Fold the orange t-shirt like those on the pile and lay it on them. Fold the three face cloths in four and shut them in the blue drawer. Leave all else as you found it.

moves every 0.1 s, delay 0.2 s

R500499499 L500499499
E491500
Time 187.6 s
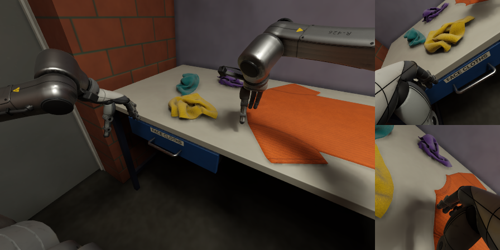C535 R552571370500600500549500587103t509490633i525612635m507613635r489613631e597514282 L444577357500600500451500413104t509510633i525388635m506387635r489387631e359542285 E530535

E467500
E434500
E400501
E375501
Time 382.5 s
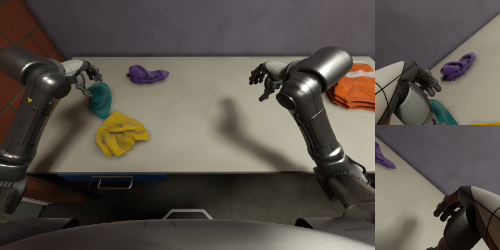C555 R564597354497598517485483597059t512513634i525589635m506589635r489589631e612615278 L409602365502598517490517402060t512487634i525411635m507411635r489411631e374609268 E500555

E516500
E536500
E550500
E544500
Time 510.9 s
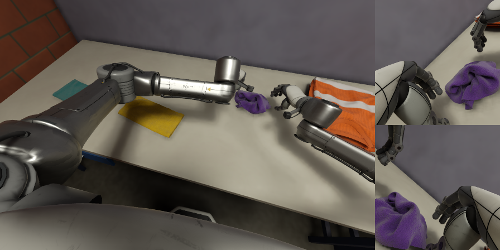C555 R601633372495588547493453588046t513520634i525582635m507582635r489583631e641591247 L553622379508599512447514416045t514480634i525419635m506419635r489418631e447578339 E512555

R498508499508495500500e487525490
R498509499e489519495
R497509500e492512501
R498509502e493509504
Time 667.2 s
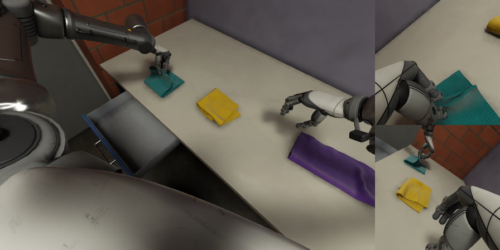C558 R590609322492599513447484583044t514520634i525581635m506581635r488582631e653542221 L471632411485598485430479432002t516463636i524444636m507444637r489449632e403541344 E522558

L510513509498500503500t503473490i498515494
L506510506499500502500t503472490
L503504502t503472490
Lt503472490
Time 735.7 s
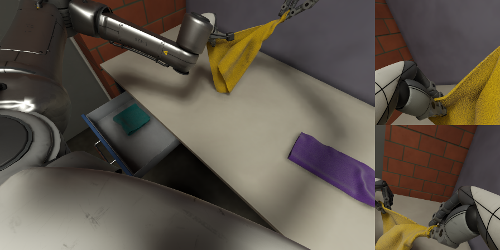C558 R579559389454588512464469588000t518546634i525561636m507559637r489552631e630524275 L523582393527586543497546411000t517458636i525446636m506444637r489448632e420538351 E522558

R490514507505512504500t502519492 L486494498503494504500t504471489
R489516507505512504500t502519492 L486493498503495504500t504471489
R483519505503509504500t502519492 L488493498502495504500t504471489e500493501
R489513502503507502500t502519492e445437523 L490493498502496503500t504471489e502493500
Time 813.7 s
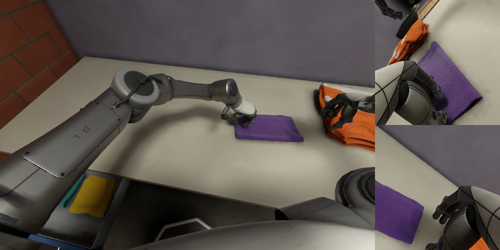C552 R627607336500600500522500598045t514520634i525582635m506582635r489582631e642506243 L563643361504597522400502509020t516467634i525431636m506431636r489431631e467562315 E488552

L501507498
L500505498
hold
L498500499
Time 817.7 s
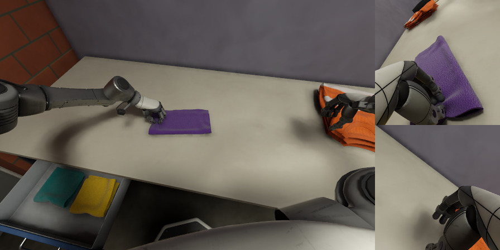C552 R628607336500600500522500598045t514520634i525582635m506582635r489582631e642506243 L458647368503600501401503484006t517457632i524437634m506433634r489437631e387559303 E488552

L468500499500497500500t499504501r500501500
L468500499499497500500t499502501m500502500r500502500
L467500499500498500500
L467500499500498500500
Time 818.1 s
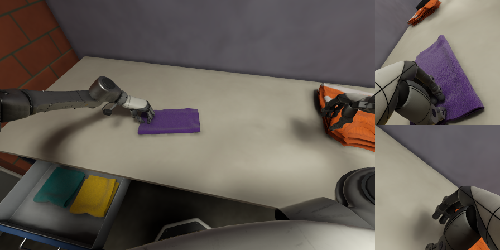C552 R628607336500600500522500598045t514520634i525582635m506582635r489582631e642506243 L443647369503600501402503480011t517462633i525436635m506433635r489438631e381559299 E488552

L468500499500497500500r500501500
L467500500500497501500
L467500499500497501500
L467500499500497500500
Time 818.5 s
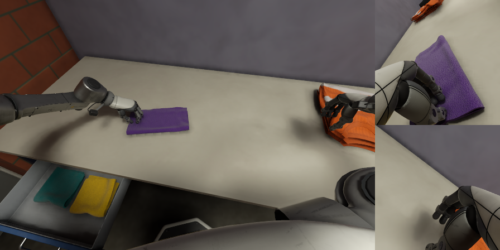C552 R628607336500600500522500598045t514520634i525582635m506582635r489582631e642506243 L429647369503600501403503476010t517461634i525436635m506434635r489440631e375559294 E488552

L468500498500497500500
L467500498500497500500
L467500498500497500500
L467500498500497500500
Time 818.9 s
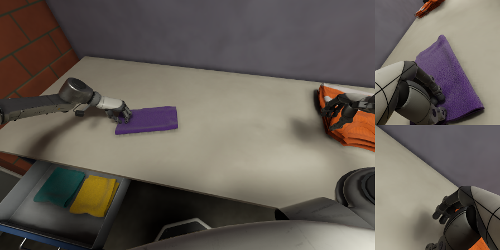C552 R628607336500600500522500598045t514520634i525582635m506582635r489582631e642506243 L415647369503600501404503472010t517461634i525436635m506434635r489440631e371560290 E488552

L468500497500497500500t500502500
L468501496500496500500
L468500495500496500500
L469500495500496501500
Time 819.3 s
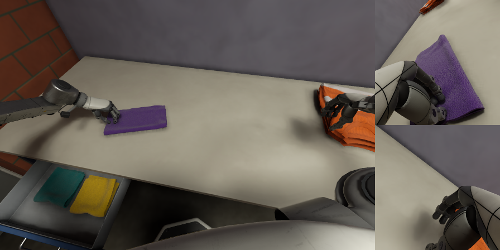C552 R628607336500600500522500598045t514520634i525582635m506582635r489582631e642506243 L403647368503600501405503468011t517462634i525436635m506434635r489440631e368561286 E488552

L469500494500495501500
L471500493500495500500
L481500495500497500500
hold
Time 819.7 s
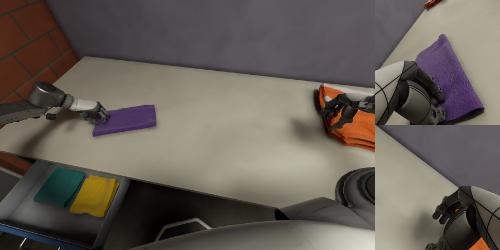C552 R628607336500600500522500598045t514520634i525582635m506582635r489582631e642506243 L390647366502600501408503462011t517462634i525436635m506434635r489440631e364562281 E488552

hold
hold
E502500
E519503
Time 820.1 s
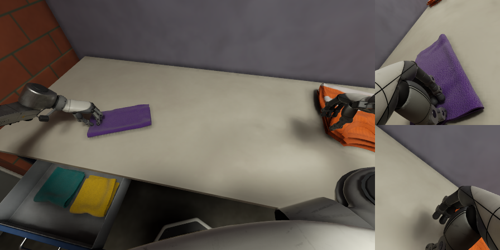C552 R628607336500600500522500598045t514520634i525582635m506582635r489582631e642506243 L387647366502600501408503460011t516462634i525436635m506434635r489440631e364562281 E488552

E548508
E581513
E606517
E613518
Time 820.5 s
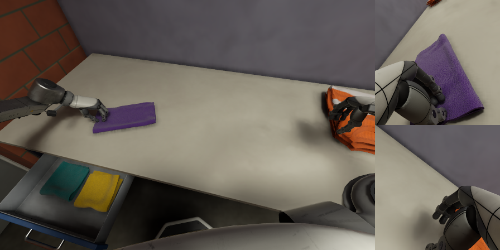C553 R639606321500600500532500595045t514520634i525582635m506582635r489582631e643506228 L403647378502600501404503471011t516462634i525436635m506435635r489440631e371561296 E494553

E599516
E568511
hold
hold
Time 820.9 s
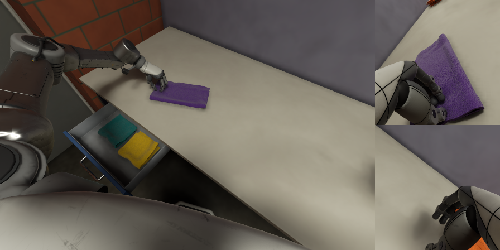C558 R666605247500600500573500569045t514520634i525582635m506582635r489582631e627504162 L484645407502600499402503518011t516463634i525436635m506435635r489440631e417559349 E522557

hold
hold
hold
hold
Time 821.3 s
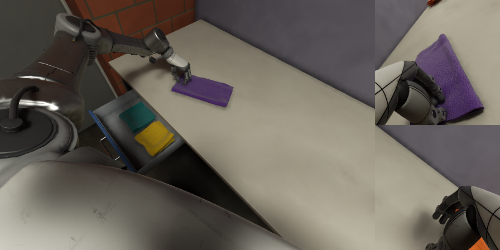C558 R667605239500600500576500565045t514520634i525582635m506582635r489582631e623504156 L493645407502600499403503523011t516463634i525436635m506435635r489440631e424559354 E525558

L492500504
L484500508
L480500509
L480501508500499500500
L480501508
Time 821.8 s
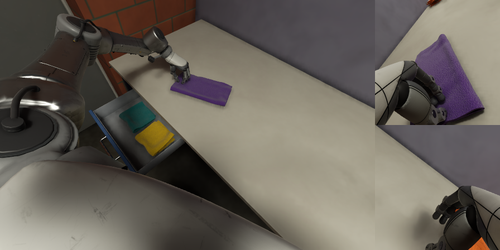C558 R667605239500600500576500565045t514520634i525582635m506582635r489582631e623504156 L489645410503600499403503523011t516462634i525436635m506434635r489440631e423560353 E525558

L480500507500498500500
L480500505500497500500
L480500504500497500500
L480500503500497500500
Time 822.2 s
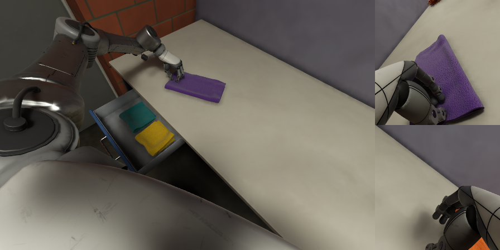C558 R667605239500600500576500565045t514520634i525582635m506582635r489582631e623504156 L481645413503600499402503521011t516462634i525436635m506434635r489440631e420561352 E525558

L480500503500496500500
L480500503500496500500
L479500503500495500500
L477500502500495500500
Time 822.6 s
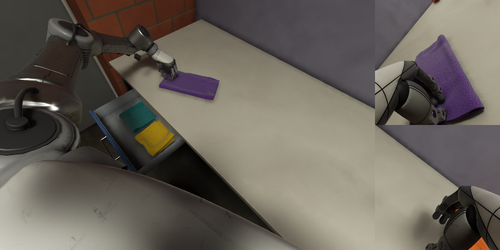C558 R667605239500600500576500565045t514520634i525582635m506582635r489582631e623504156 L472645415503600499401503516011t516462634i525436635m506434635r489440631e416561351 E525558

L477500501500495500500
L478500499500494500500
L478501496500492500500
L480500493500491500500
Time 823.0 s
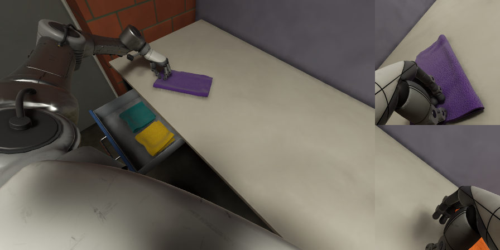C558 R667605239500600500576500565045t514520634i525582635m506582635r489582631e623504156 L463645416503600500400503508011t516462634i525436635m506434635r489440631e410561348 E525558

L483500490500490500500
L485501487500489500500
L486500485500488500500
L486500483500487500500e476485485
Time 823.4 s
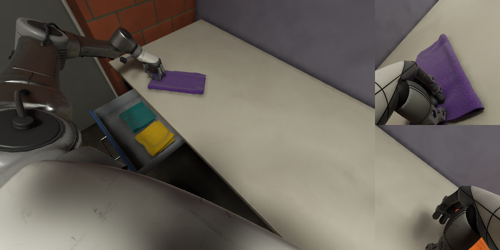C558 R667605239500600500576500565045t514520634i525582635m506582635r489582631e623504156 L456645413503600500400503494011t517462634i525436635m506434635r489440631e400557343 E525558

Re502503499 L486500482500487500500
L486500482500487500500
L486500482500488500500
L486500482500488499500
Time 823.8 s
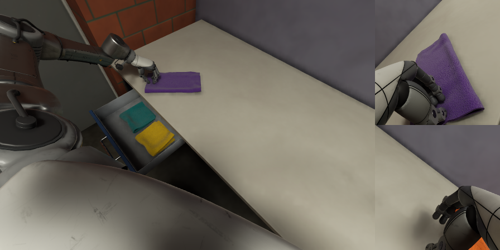C558 R667605239500600500576500565045t514520634i525582635m506582635r489582631e624505155 L450645407502600500403502475011t517462634i525436635m506434635r489440631e390551337 E525558

L488500483500488499500
L490500482500488500500
L493500483500488500500
L497500488
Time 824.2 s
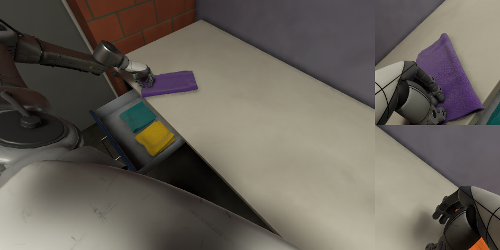C558 R667605239500600500576500565045t514520634i525582635m506582635r489582631e624505156 L445645399503600501409503458011t516462634i525436635m506434635r489440631e382546330 E525558

L500500495500498500500
hold
hold
L500500492500494499500
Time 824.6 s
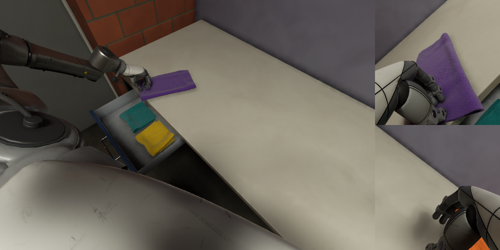C558 R667605239500600500576500565045t514520634i525582635m506582635r489582631e624505156 L443645396502600501413502450011t516462634i525436635m506434635r489440631e380545328 E525558

L501500484500488499500
L501500480500486500500
L501500480500486500500
L502500481500487500500
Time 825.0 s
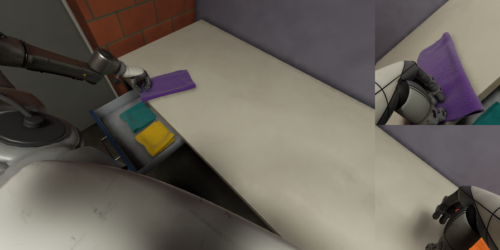C558 R667605239500600500576500565045t514520634i525582635m506582635r489582631e624505156 L444645392503600501419503441011t516462634i525436635m506435635r489440631e377542325 E525558

L502501481500487500500
L502500481500487500500
L501500482500488500500
L499500487500492501500t500502500i500498500m500499500r500497500
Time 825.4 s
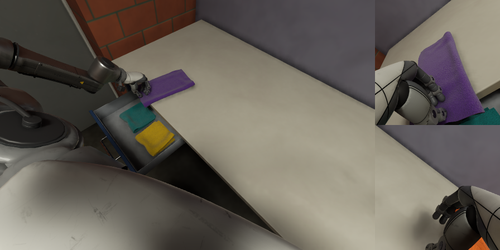C558 R667605239500600499576500565045t514520634i525582635m506582635r489582631e624505156 L445645383502600502435503424011t516463634i525436635m506434635r489440631e376538323 E525558

L498500493r500495500
L498500497500500500500t499506500i500494500m500495500r500491500
L497501497501500499500t500503500i500497500m500498500r500494500
L497501496502501498500t499505500i500493500m500495500r500493500
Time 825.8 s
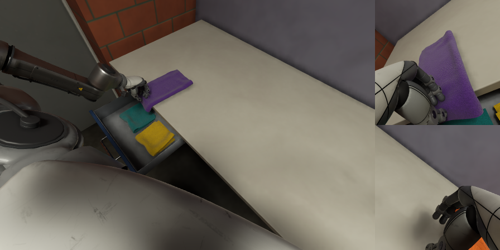C558 R667605239500600500576500565045t514520634i525582635m506582635r489582631e624505156 L444645379501600502440503420016t516466634i525434635m507432635r489435631e375537322 E525558

L497501496503502497500t500502501i500495501r500497500
L497502496505503495500t499505500i500492500m500494500r500494500
L496503496507503494500t500502500i500494501r500497500
L496504495508502494500t499505500i500492500m500493500r500495500
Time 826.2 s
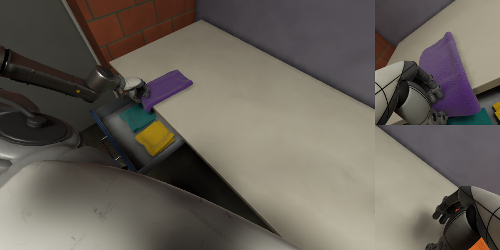C558 R667605239500600500576500565045t514520634i525582635m506582635r489582631e624505156 L444646378505600506439508421025t515470634i525428635m507428635r489429631e371541318 E525558

L497504496508502493500t500502500i500495500m500496500r500498500e485532475
L499505496507503493500t499505500i500493500m500494500r500496500e483545466
L498506497507503493500t499507500i501491500m500492500r500493500e484560455
L496505497508502492500t498510500i501488500m500488500r500490500e488575442
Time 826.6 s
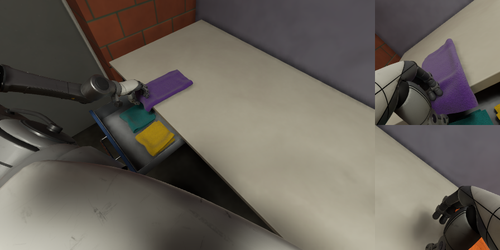C558 R667605239500600500576500565045t514520634i525582635m506582635r489582631e624505156 L443647377514597517437522425036t515474634i524421635m507421635r489424631e364555306 E525558

L493506499510501491500t499508500i500488500m500489500r500492500e501595428
L493506500512501490500t499505500i500492500m500492500r500495500e520604424
L493507500513500490500i499500500m500498500e538598432
L496507500513501489500i500506500m500504500
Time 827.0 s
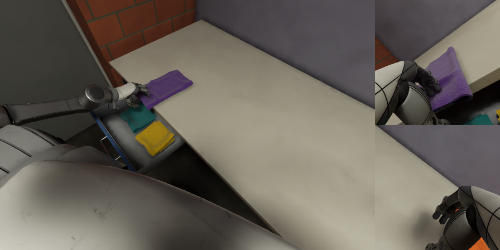C558 R667605239500600500576500565045t514520634i525582635m506582635r489582631e624505156 L443649377527592529439539431059t513483634i525408635m507409635r489414631e365591279 E525558

L499507500513501489500m500506500
L500506500511500490500i500504500
L500504499507499493500
hold
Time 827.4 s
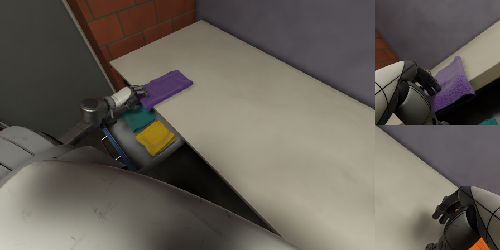C558 R667605239500600500576500565045t514520634i525582635m506582635r489582631e624505156 L442651378541580544445560442057t513485634i525412635m507412635r489413631e385620261 E525558

L500500500m500501501
Li500502501
hold
Li500501500m500501500
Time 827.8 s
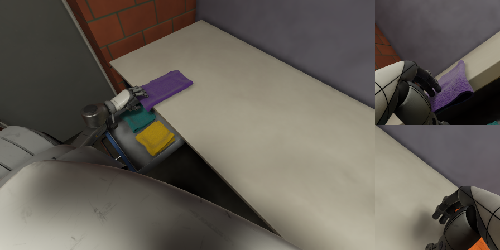C558 R667605239500600500576500565045t514520634i525582635m506582635r489582631e624505156 L442651378544576547448565444056t513485634i525413636m507413636r489413631e388622260 E525558

L500501499
L500502499
hold
hold
hold
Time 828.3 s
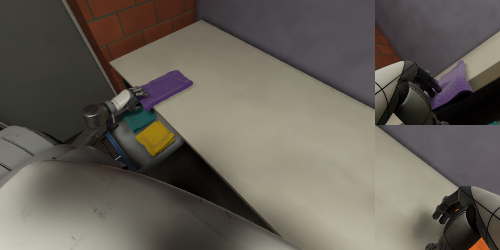C558 R667605239500600500576500565045t514520634i525582635m506582635r489582631e624505156 L442652378544576548449565444056t513485634i525413635m506413636r489413631e388623260 E525558

L501499501t500499500i500502500m500503500r500502500
L501498502499500501500t501495500i500505500m500506500r500505500
L502498502r500505500
L501498502t501496500i500505500m500505500r500505500
L501498502t501496500i500505500m500506500r500505500
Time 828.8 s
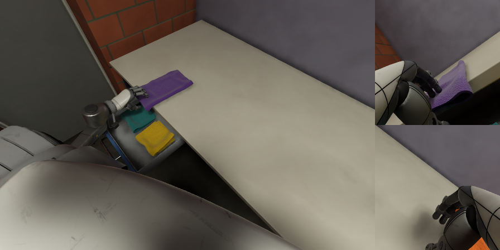C558 R667605239500600500576500565045t514520634i525582635m506582635r489582631e624505156 L443651379543577547448564443049t513481634i525416635m506417636r489417631e387622261 E525558

L501498502t501496500i500505500r500505500
L501498502t501496500i500505500m500506500r500505500
L501498502t501496500i500505500m500506500r500505500
L501497502t501496500i500505500m500506500r500505500
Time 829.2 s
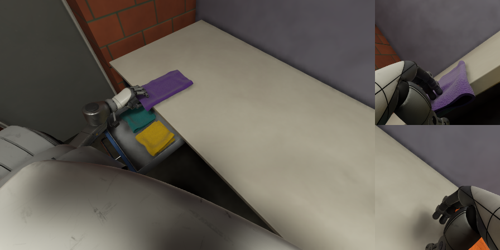C558 R667605239500600500576500565045t514520634i525582635m506582635r489582631e624505156 L444650380543577547448564443039t514477634i525422636m507422636r489423631e386621262 E525558

L501497502499500501500t501496500i500505500m500506500r500505500
L501497501496500504500t501496500i500506500r500504500
L501496501492500507500t501496500i500506500m500505499r500504500
L501496502490501508500t501496500
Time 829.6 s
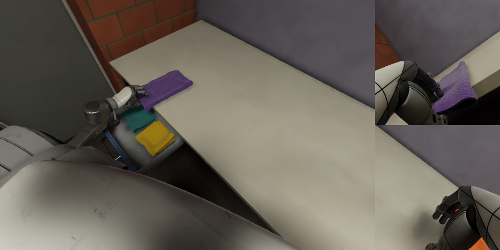C558 R667605239500600500576500565045t514520634i525582635m506582635r489582631e624505156 L444649380542578546447562442030t515473634i525427636m507427636r489428632e383618265 E525558

L502496502490501509500t501496500i500506499m500506499r500504500
L502496502490501510500t501496500m500505500
L501495502490502509500t501496500i500505500m500505500r500504500e476438545
L500496501492503507500t501496500i500504500m500505500e488456534
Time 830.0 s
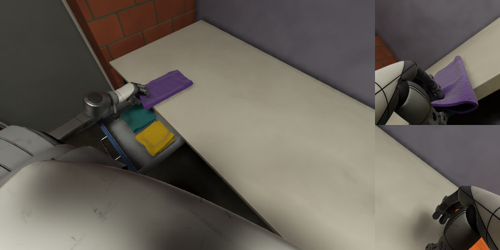C558 R667605239500600500576500565045t514520634i525582635m506582635r489582631e624505156 L445648381530590533439544434020t516468634i525432636m507432635r489433632e367595281 E525558

L500496501495503505500t501496500i500505500m500505500r500504500
L500496500496502503500t501495500i500505499m500505499
L500496501497502503500t501495500i500506499m500506499r500504500
L500496501498503502500t501495500i500506500m500506500r500506500
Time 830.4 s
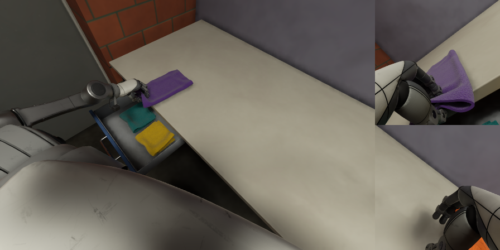C558 R667605239500600499576500565045t514520634i525582635m506582635r489582631e624505156 L445646381524594525434534433013t516465634i525435636m507435636r489437632e363580292 E525558

L500496501t501495500i500505500m500505500
L499497500500501500500t501494500i499506500m500506500r500506500
L499498499500501500500t501493499i499508499m500507499r500506500
Lt501497499i499509498m499507499r500505500
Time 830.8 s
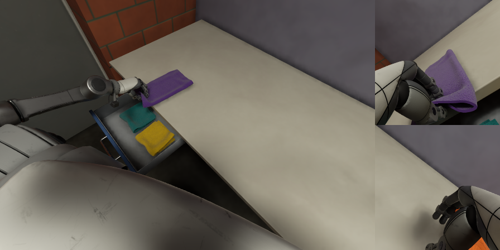C558 R667605239500600500576500565045t514520634i525582635m506582635r489582631e624505156 L445645382522595521431531434004t517461635i526440637m507441636r489443632e363578294 E525558

Lt501490498i499507498m499504498
Lt502480494i497510496m499506496
Lt504472490i496514494m499508495
Lt504471489i496516493
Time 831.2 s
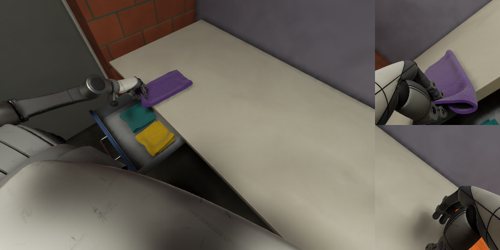C558 R667605239500600500576500565045t514520634i525582635m506582635r489582631e624505156 L445645382523595521431531435003t516463636i526443637m506443637r489448632e364578294 E525558

Lt503472489
Lt503473490
Lt503473490
L500499500t503473490i496516494
L501495501499501501500t503473490
L503490502t503473489
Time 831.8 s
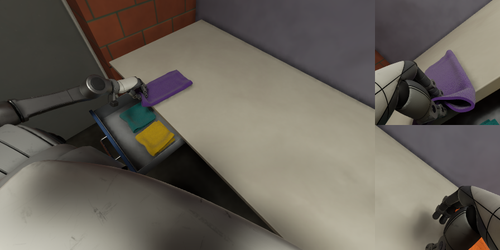C558 R667605239500600500576500565045t514520634i525582635m506582635r489582631e624505156 L445645382523595521431531435002t517460636i525442637m506443636r489448632e364578294 E525558

L506484504498502502500t503473489
L508480506497503503500t503473489
L510478508496503504500t503473489
L512480509496502505500t503473490m500509496
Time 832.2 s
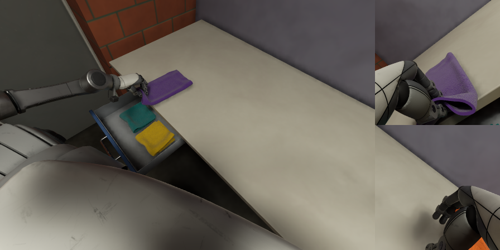C558 R667605239500600499576500565045t514520634i525582635m506582635r489582631e624505156 L448639384520596518428527436001t517460636i524442637m506443636r489448632e364570300 E525558

L513481510496502505500t503473490
L514482511496502504500t503473490
L515484512496502504500t503472489
L515485512497502504500t503472489
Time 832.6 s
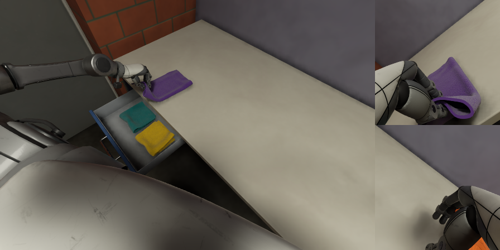C558 R667605239500600499576500565045t514520634i525582635m506582635r489582631e624505156 L453631388514598511424518437001t517461636i524442637m506443636r489448632e368560311 E525558

L516486513497501505500t503472489
L517487513496500505500t503472490
L518488514496500504500t503472490
L519489514497500504500t503472489
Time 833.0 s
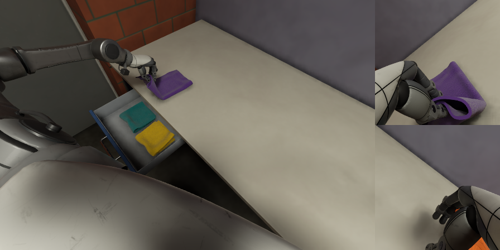C558 R667605239500600499576500565045t514520634i525582635m506582635r489582631e624505156 L460626393507600506422509437001t517461636i524443637m506444636r489448632e374558320 E525558

L518492514497500505500t503472489i498517493m500509496
L518494514497500505500t503472489
L518498514496500505500t503472489
L518502514497500505500t503472489i495515494
